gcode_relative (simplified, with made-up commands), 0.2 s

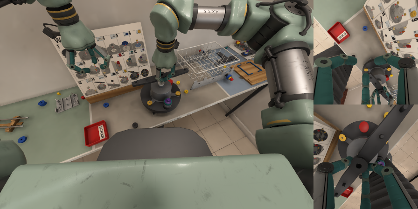R 456 -45 210, 4 0 -100, -91 -41 -4, 22, tips 0 -42 147, 6 5 145, -6 3 145. L 440 220 291, 0 -1 -100, 95 31 -1, 44, tips 0 30 132, 26 -15 132, -26 -15 132. Base. Camera 96 -1 558, 53 -2 -85, -4 -100 0

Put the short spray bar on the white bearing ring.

T1 G91 G1 X0.3 Y0.2 Z-5.6 A0.0 B-0.5 C1.0 S6.4
T2 G91 G1 X0.0 Y0.0 Z0.0 A0.0 B0.0 C0.0 S43.7
